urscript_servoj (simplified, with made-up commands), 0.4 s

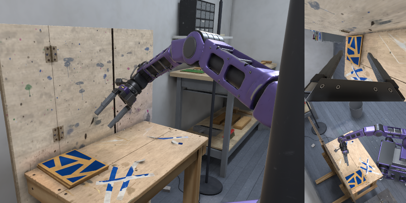R joints -12 66 10 49 -139 -79 -34, 591 352 133, -33 69 -64, 45 -48 -75, 80. Torso joints 61. Camera -289 321 436, 95 -16 -26, -16 -99 1
servoj([-0.2086, 1.1434, 0.1666, 0.8520, -2.4201, -1.3782, -0.5862])
rq_move(0)
set_torso([0.061])

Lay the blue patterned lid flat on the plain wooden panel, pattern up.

servoj([-0.2067, 1.1365, 0.1620, 0.8481, -2.4229, -1.3882, -0.5818])
